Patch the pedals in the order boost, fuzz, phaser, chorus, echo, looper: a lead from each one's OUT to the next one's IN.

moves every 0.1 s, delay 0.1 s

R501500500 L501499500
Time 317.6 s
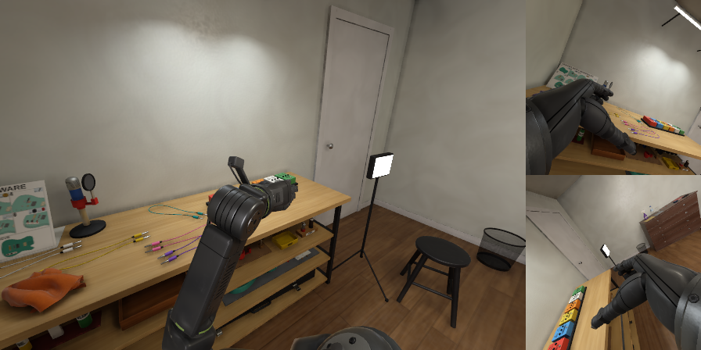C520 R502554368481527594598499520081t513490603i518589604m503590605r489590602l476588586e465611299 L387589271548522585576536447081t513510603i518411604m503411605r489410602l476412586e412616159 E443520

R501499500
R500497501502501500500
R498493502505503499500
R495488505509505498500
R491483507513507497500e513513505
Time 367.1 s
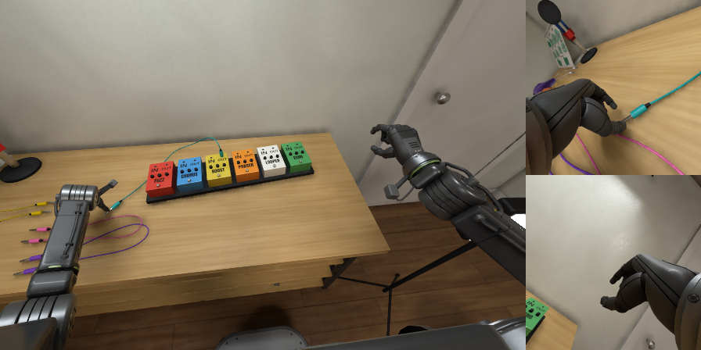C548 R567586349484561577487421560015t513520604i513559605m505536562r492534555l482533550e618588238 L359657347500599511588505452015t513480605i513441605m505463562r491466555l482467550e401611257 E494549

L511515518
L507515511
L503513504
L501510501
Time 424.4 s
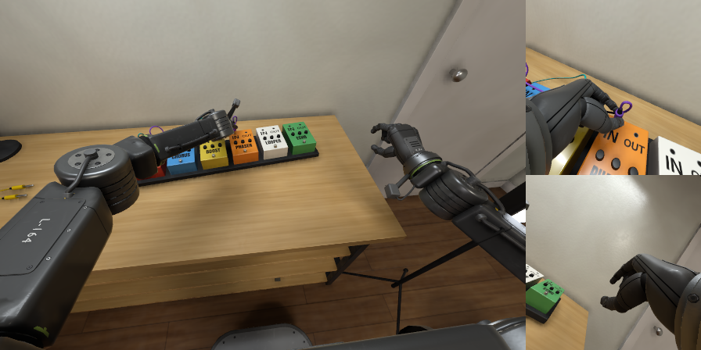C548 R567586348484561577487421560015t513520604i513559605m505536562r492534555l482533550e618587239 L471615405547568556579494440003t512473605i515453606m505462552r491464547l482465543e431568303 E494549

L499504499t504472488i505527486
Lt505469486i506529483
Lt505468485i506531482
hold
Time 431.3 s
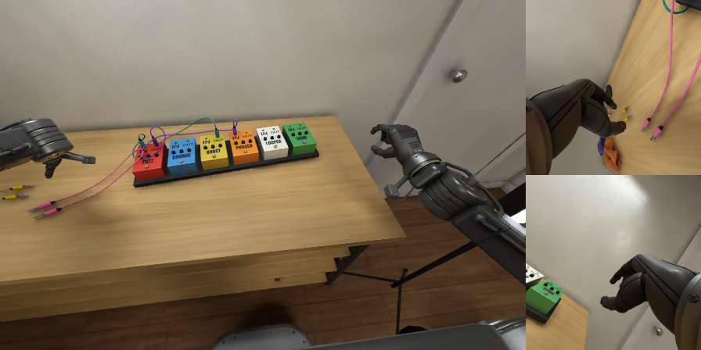C548 R567586349484562577487421560015t513520604i513559605m505536562r492534555l482533550e618588238 L353607342442578477544506410015t513480604i513441605m506464563r492466555l482467550e376545262 E494549

L477542487495502508500e499525502
L485533491e500518502
L491523494e501511503
L495514496e501507503
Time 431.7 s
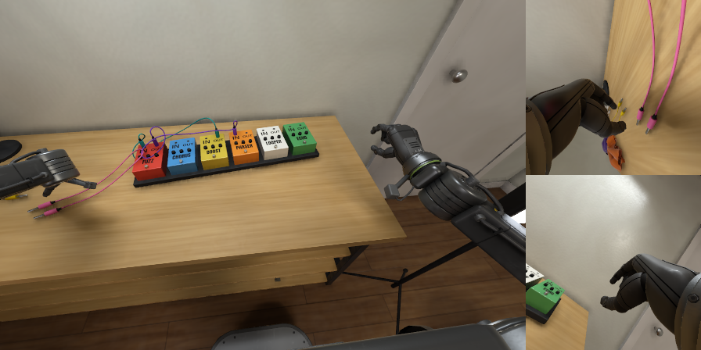C548 R567586348484562577487421560015t513520604i513559605m505536562r492534555l482533550e618588238 L345620338435571473541504409015t513480604i513441605m506464563r492466555l482467550e375553262 E494549

L498507498500500500500e502505502
hold
hold
hold
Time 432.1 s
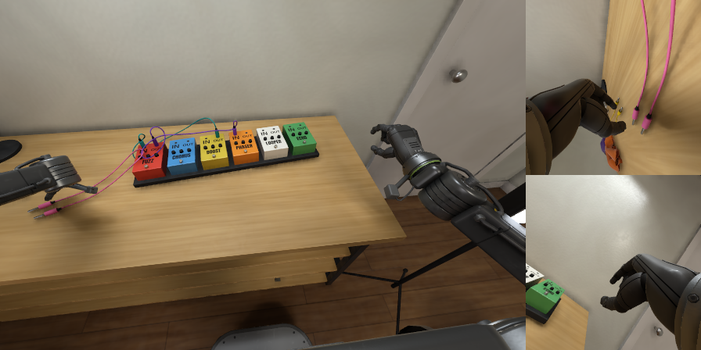C548 R567586348484562577487421560015t513520604i513559605m505536562r492534555l482533550e618588238 L344623338435571473541504409015t513480604i513441605m506464563r492466555l482467550e375555262 E494549

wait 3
L501499499
hold
hold
L501499499
hold
hold
L487506501500495500500
L474513502500490500500
L466517502500488500500
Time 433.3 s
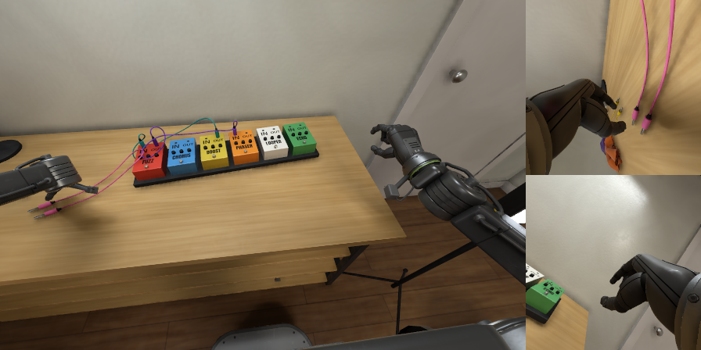C548 R567586349484561577487421560015t513520604i513559605m505536562r492534555l482533550e618588238 L343624338435571471544504410015t513480604i513441605m506464563r492466555l482467550e376556265 E494549

L467517502500490500500
L473513501e508518512
L481509500500497501500
L488506499
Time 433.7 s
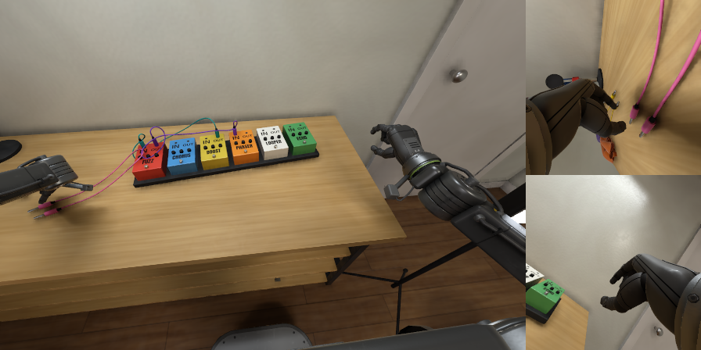C549 R567587348484562577487421560015t513520604i513559605m505536562r492534555l482533550e618588238 L333629339439571465553503415015t513480604i513441605m506464563r492466555l482467550e379560268 E494549

L494503499
L497501499
hold
hold
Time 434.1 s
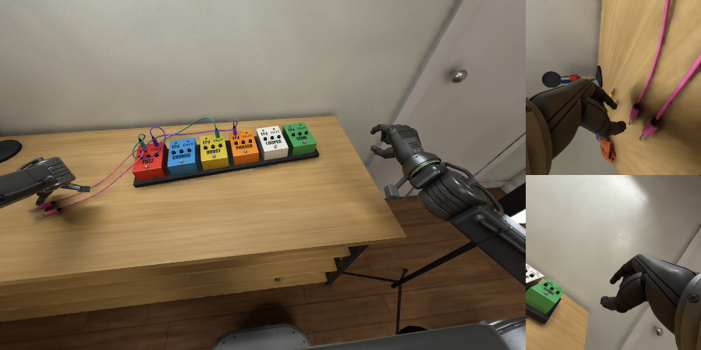C548 R567587348484562577487421560015t513520604i513559605m505536562r492534555l482533550e618588238 L330631339439570464554503416015t513480604i513441605m506464563r492466555l482467550e380563270 E494549

hold
hold
L500509499
L499517499
L499522499
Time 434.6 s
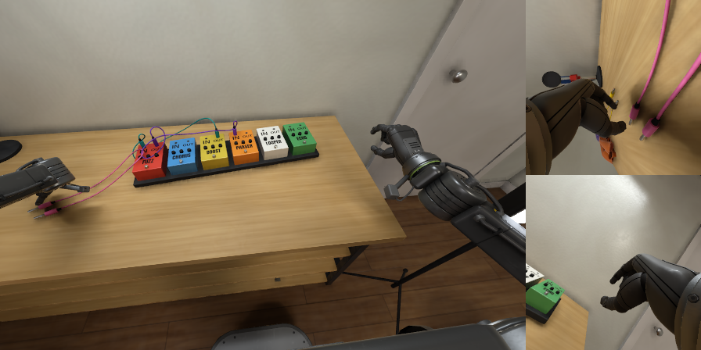C548 R567586348484562577487421560015t513520604i513559605m505536562r492534555l482533550e618588238 L330632339439570464554503416015t513480604i513441605m506464563r492466555l482467550e381564270 E494549

L499520499
L500515499
L500510499
L501506499
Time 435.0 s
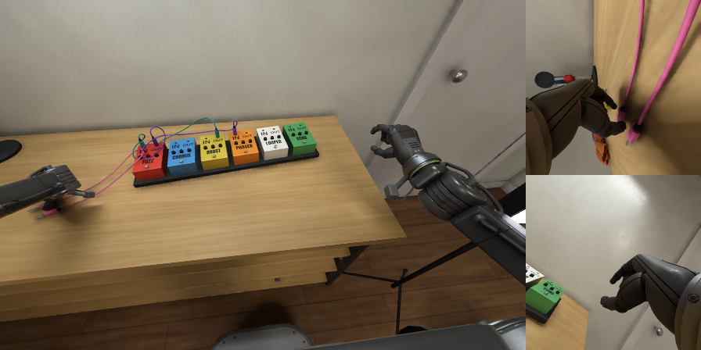C548 R567587348484562577487421560015t513520604i513559605m505536562r492534555l482533550e618588238 L329638339439570464554503416015t513480604i513441605m506464563r492466555l482467550e382567272 E494549

L501503499
hold
hold
L499501498t502498500i500502500
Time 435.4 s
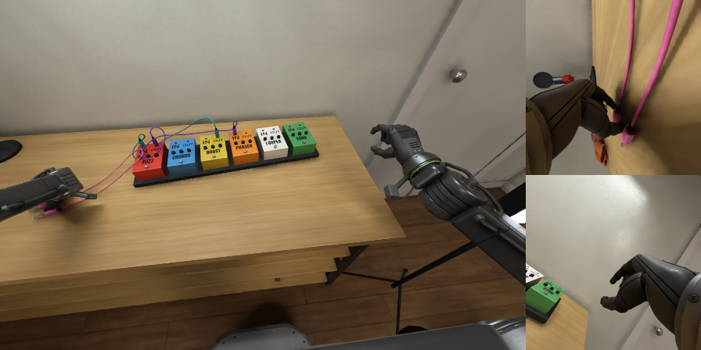C548 R567587349484561577487421560015t513520604i513559605m505536562r492534555l482533550e618588238 L329640339439570464554503416014t510480604i513441605m506464563r492466555l482467550e383568272 E494549

L498500498t502496500i500504500
hold
Lt502496500i500504500
Lt502496500i500504500
Lt502496500i500504500
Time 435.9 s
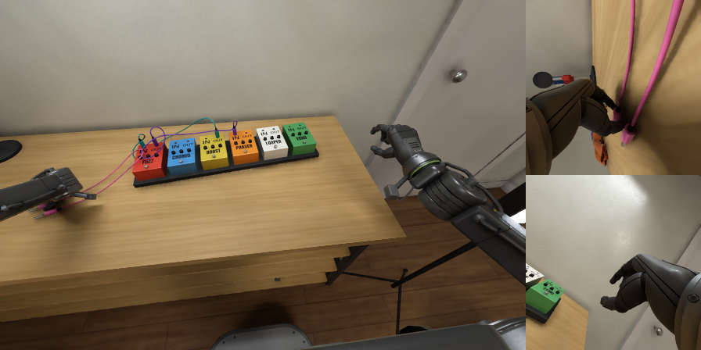C548 R567587349484562577487421560015t513520604i513559605m505536562r492534555l482533550e618588238 L329640339439570464553503416010t511477604i513445605m506464563r492466555l482467550e383568272 E494549

Lt502496500i501505500
L500498499t502496500i501505500
L500488499t502496500i501506500
L501474499501499499500t501496500i501506500
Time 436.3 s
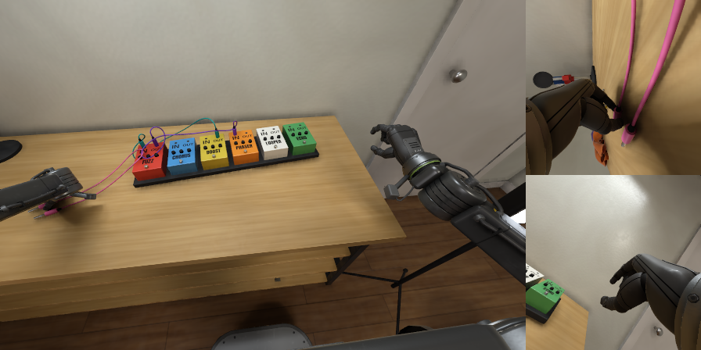C548 R567587349484562577487421560015t513520604i513559605m505536562r492534555l482533550e618588238 L329639339439570464553503416005t512474604i513449606m506464563r492466555l482467550e383568272 E494549

L503455501504498496500t500496499i500505498e487472486
L506442502507497493500t501487496i502513495m500500498r500500498l501500499
L511435505511496489500t503479491i504520490m500500497l501500498
L515433508514495487500t503476490i504522489r500500497
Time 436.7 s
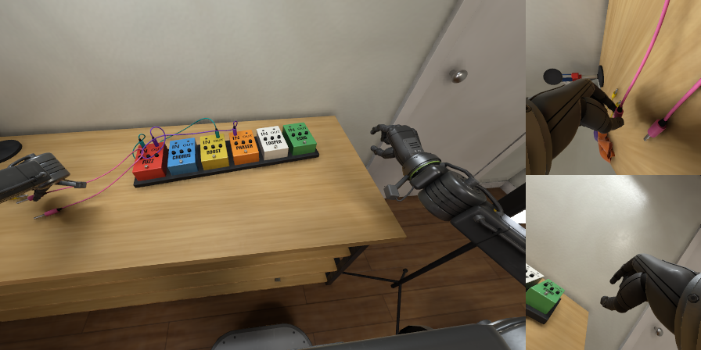C548 R567587348484561577487421560015t513520604i513559605m505536562r492534555l482533550e618588238 L331626339443575466556505417003t512473604i513451605m506464562r492466554l482467549e379561268 E494549

L518434510517495485500i505523489m500500497l500500498
L521435512517495484500m500500497r500500498l500500498
L526439515517495484500r500500498
L531444519517494484500m500500497r500500498l500500498e500482497
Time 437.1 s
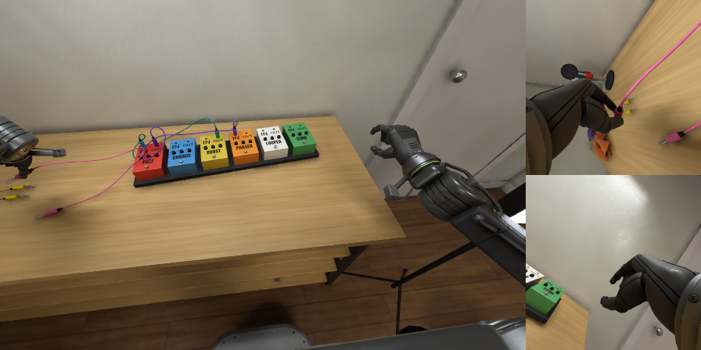C548 R567587348484562577487421560015t513520604i513559605m505536562r492534555l482533550e618588238 L337605343459588479561510422002t512472604i513452605m506464558r492466552l482467547e375553260 E494549

L539453524517494484500e504483506
L545462528517494484500m500500497r500500498l500499498
L549473531517495484500
L552481532518495484500
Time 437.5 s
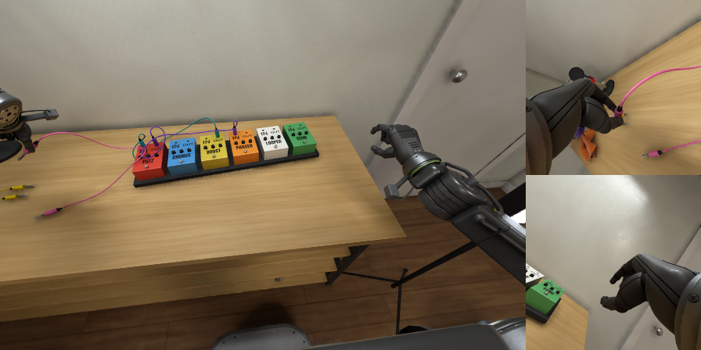C548 R567586349484562577487421560015t513520604i513559605m505536562r492534555l482533550e618588238 L353588354479598497569513429002t512472604i513451605m506464555r492466549l482466544e376546262 E494549

L553488533518495483500m500499498r500499498l500499498
L555494534517494483500
L555498534517494483500e512501520
L555499534517494484500e513502521
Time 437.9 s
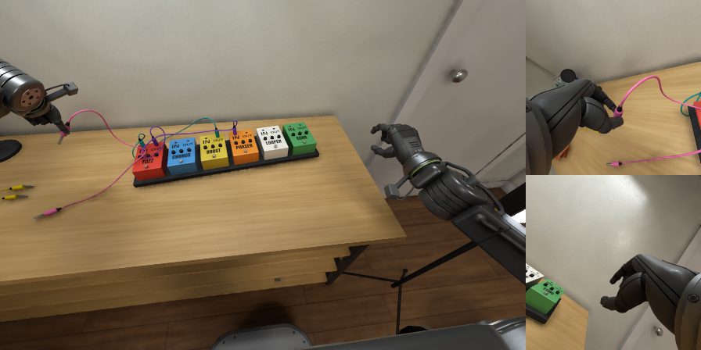C548 R567586348484562577487421560015t513520604i513559605m505536562r492534555l482533550e618588238 L369586364495599513575512435002t512472604i513451605m506463553r492466548l482465543e378546266 E494549

L555500534518495484500r499499500e513503520
L555500534518495484500e515504522
L555503534518495484500
L555506533517495484500
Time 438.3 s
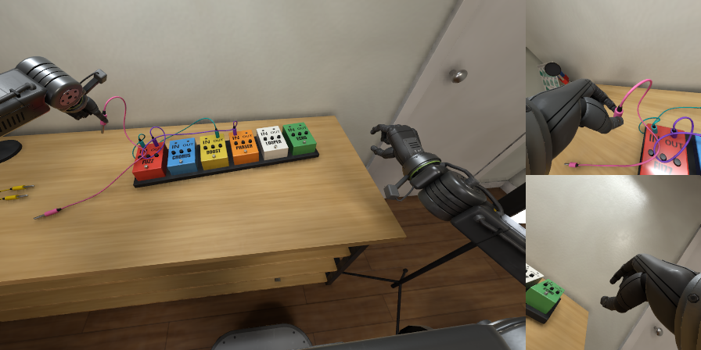C548 R567587348484562577487421560015t513520604i513559605m505536562r492534555l482533550e618588238 L388586376512594533581510443002t512472604i513451605m506463553r491465547l482465543e382547273 E494549

L554511533517495484500
L553518532517495484500
L548529529517495484500
L542538525516495485500
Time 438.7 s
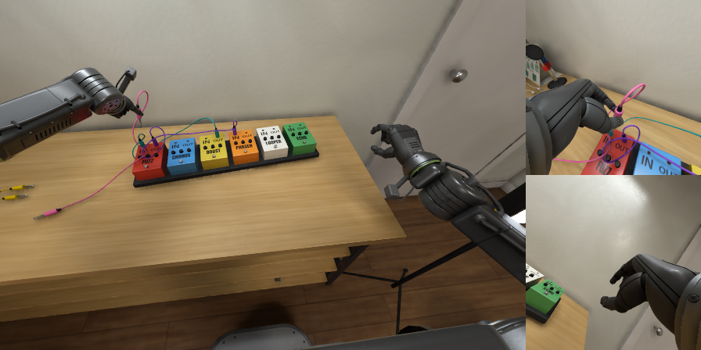C549 R567586348484562577487421560015t513520604i513559605m505536562r492534555l482533550e618588238 L408591389527580553586504450002t512472604i513451605m506463553r491465547l482465543e390554283 E494549

L529543517512496489500e518528516
L517542510508497493500e514525510
L507534503e509517506
L503525500
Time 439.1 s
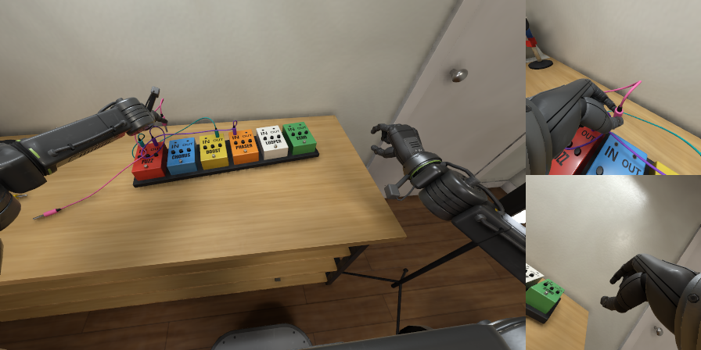C549 R567586348484562577487421560015t513520604i513559605m505536562r492534555l482533550e618588238 L416604395533571562588500453002t512472604i513451605m506463553r491465547l482465543e395562286 E494549

L500515499501500499500
L500508499
L499503499
hold
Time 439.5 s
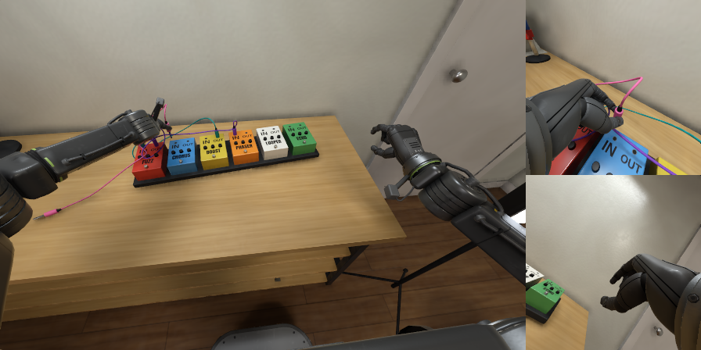C549 R567586348484562577487421560015t513520604i513559605m505536562r492534555l482533550e618588238 L417608395533570563588500453002t512472604i513451605m506463553r491465547l482465543e396564287 E494549

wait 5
L499499499
hold
hold
L503503495502500499500
L507506492504500497500
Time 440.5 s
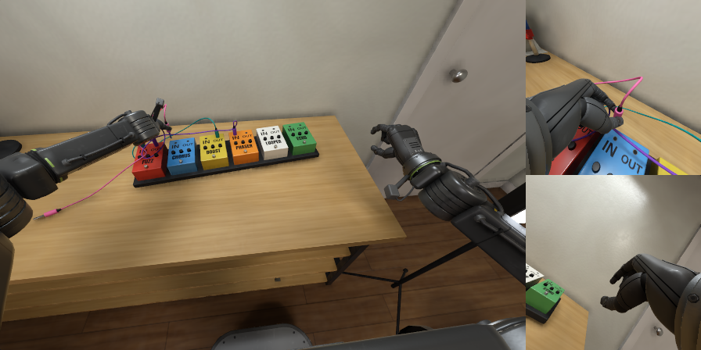C549 R567586348484562577487421560015t513520604i513559605m505536562r492534555l482533550e618588238 L416609395533570563588500453002t512472604i513451605m506463553r491465547l482465543e396564287 E494549

L507511491504500497500
L505512494503500497500
L502511496
L501509498
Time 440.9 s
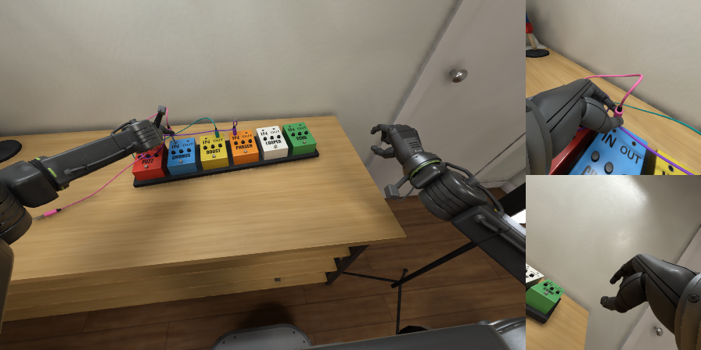C548 R567586348484562577487421560015t513520604i513559605m505536562r492534555l482533550e618588238 L418613393535567566589499454002t512472604i513451605m506463553r491465547l482465543e395568285 E494549

L500505499
L500504499
hold
hold
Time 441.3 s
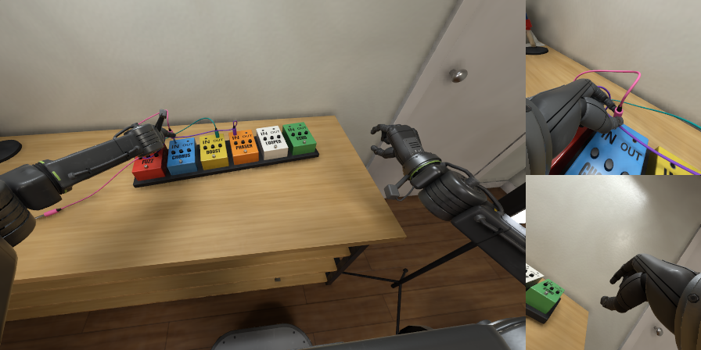C549 R567586348484562577487421560015t513520604i513559605m505536562r492534555l482533550e618588238 L419614393536566566588498453002t512472604i513451605m506463553r491465547l482465543e395569285 E494549

hold
hold
hold
L499500499
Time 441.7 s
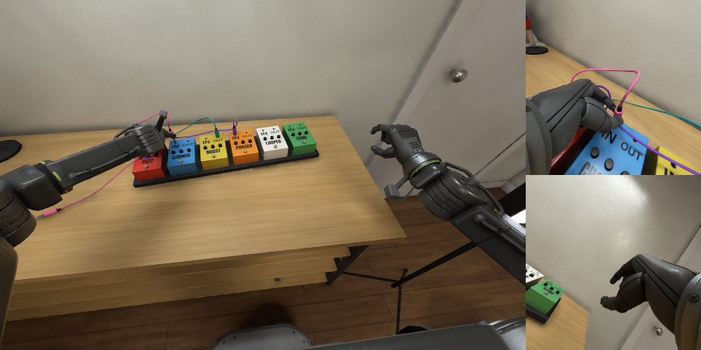C549 R567586348484562577487421560015t513520604i513559605m505536562r492534555l482533550e618588238 L419614393536567566588498453002t512472604i513451605m506463553r491465547l482465543e395569285 E494549

L499502499t504472487i506528485r500499499
L499504499t504471486i506529484
L500506499
L500507499t504470486
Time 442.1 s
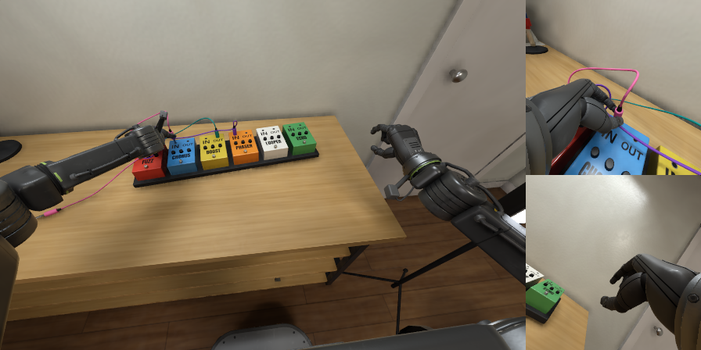C548 R567586348484562577487421560015t513520604i513559605m505536562r492534555l482533550e618588238 L418615393536566566588498453002t512472604i513452605m506463553r491464547l482465543e395569285 E494549

L500508499
L499509500
L499509500
L500506500
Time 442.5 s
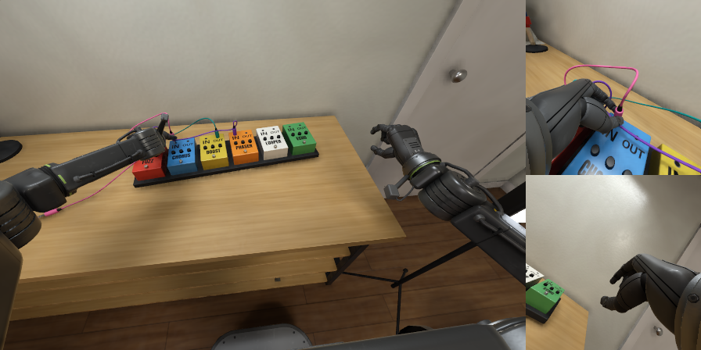C548 R567586349484561577487421560015t513520604i513559605m505536562r492534555l482533550e618588238 L418617393536566566589498453002t513472604i514452605m506463553r491464547l482465542e395570286 E494549

hold
hold
hold
hold
